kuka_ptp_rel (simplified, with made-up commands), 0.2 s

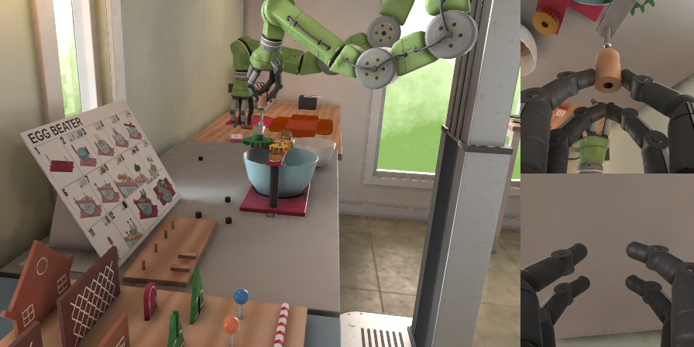R joints 6 19 29 52 136 124 48, 590 -249 951, 0 0 -100, 12 99 0, 35, tips 18 -26 146, 18 26 147, -18 26 147, -18 -26 147. L joints -20 -19 69 71 148 128 9, 492 -12 1086, 21 -33 -92, 87 50 2, 16, tips 19 16 146, 18 -16 146, -18 -6 146, -18 4 146. Torso joints 844. Base. Camera 289 1304 1269, 14 -94 -31, -99 -16 3

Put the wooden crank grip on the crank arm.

R: PTP_REL {A1 0.00, A2 0.06, A3 -0.05, A4 -0.05, A5 0.03, A6 -0.04, A7 0.02}
R: GRIP(35.0)
L: PTP_REL {A1 -0.03, A2 -0.27, A3 -0.83, A4 0.43, A5 0.62, A6 -1.06, A7 0.53}
L: GRIP(1.3)
